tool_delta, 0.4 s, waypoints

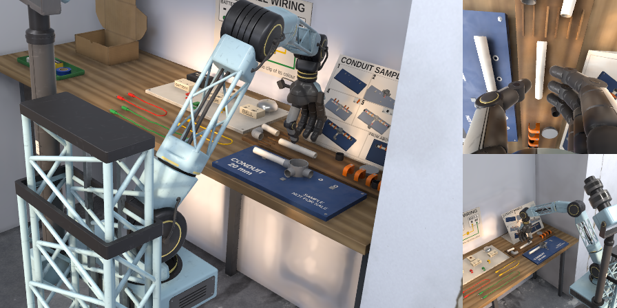R 259 821 1897, 0 100 0, 69 0 73, 31, tips 0 -28 176, 30 26 178, 0 26 178, -30 26 178. Base. Camera 896, 2 43 90, 100 -5 0

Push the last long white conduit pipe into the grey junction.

R500500531500500500501t500499500i500499500m500500500r500500500 B500500500
